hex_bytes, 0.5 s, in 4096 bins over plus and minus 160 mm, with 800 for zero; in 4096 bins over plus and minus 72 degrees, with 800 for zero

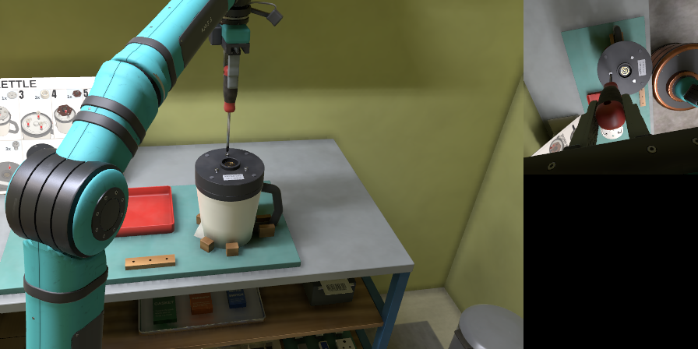R -38 408 992, 0 100 0, 26 0 -97, 31. Base. Camera 811, 4 54 84, 100 -7 0

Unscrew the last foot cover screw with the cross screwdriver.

7EB8168068087F9E81CD8800800800
